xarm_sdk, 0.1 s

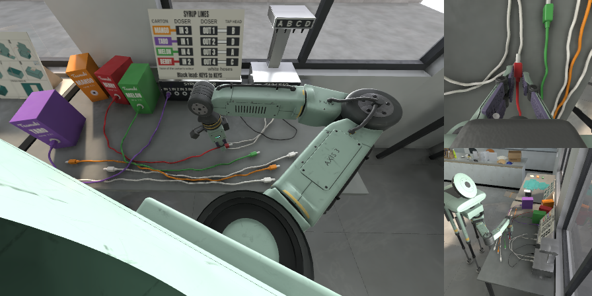R 531 167 48, 14 -17 -98, -75 -66 0, 15. Base. Head 24 57. Camera 220 28 548, 50 22 -84, 41 -91 0
arm.set_servo_cartesian([530.6, 166.9, 48.2, 179.9, -12.6, -49.0])
arm.set_gripper_position(106)
base.move(0.0, 0.0, 0.0)
head.move(24.0, 56.9)

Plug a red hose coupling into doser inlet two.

arm.set_servo_cartesian([546.6, 207.1, 70.0, 179.9, -12.6, -42.8])
arm.set_gripper_position(64)
base.move(0.0, 0.1, 0.0)
head.move(24.1, 56.8)
